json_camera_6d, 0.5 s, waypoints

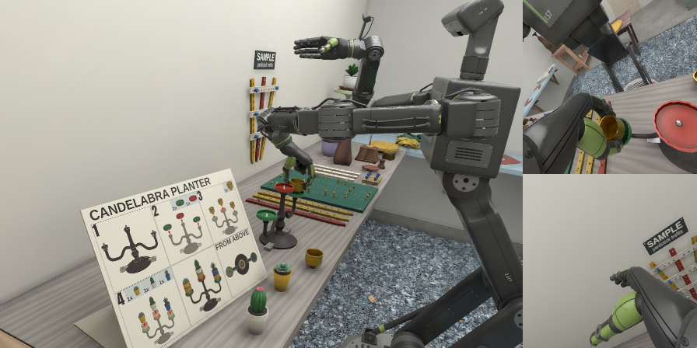R 157 -418 1323, -81 32 -49, -58 -41 70, 96, tips 15 -12 123, 21 106 124, 4 106 125, -13 107 122, -28 104 102. L 115 33 1271, -8 95 30, -100 -7 -5, 39, tips 16 -17 124, 24 -71 125, 6 -71 125, -10 -43 56, -22 -42 51. Base. Camera 545, 9 -95 -29
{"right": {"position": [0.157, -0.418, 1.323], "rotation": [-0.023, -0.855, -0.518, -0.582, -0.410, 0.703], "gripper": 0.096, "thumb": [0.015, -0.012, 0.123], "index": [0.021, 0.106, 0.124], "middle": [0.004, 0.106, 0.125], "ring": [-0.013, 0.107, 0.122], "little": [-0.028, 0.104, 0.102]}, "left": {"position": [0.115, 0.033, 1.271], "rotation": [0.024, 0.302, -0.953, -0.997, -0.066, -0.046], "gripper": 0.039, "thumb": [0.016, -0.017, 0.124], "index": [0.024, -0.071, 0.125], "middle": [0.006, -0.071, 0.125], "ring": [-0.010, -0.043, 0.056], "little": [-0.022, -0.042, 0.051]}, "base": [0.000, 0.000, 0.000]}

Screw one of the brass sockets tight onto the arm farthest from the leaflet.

{"right": {"position": [0.158, -0.418, 1.324], "rotation": [-0.025, -0.855, -0.519, -0.583, -0.410, 0.702], "gripper": 0.096, "thumb": [0.015, -0.012, 0.123], "index": [0.021, 0.106, 0.124], "middle": [0.004, 0.106, 0.125], "ring": [-0.013, 0.107, 0.122], "little": [-0.028, 0.104, 0.102]}, "left": {"position": [0.115, 0.032, 1.272], "rotation": [0.389, 0.306, -0.869, -0.917, 0.042, -0.396], "gripper": 0.056, "thumb": [0.016, -0.007, 0.125], "index": [0.024, -0.083, 0.125], "middle": [0.006, -0.083, 0.126], "ring": [-0.010, -0.042, 0.058], "little": [-0.021, -0.040, 0.052]}, "base": [0.000, 0.000, 0.000]}
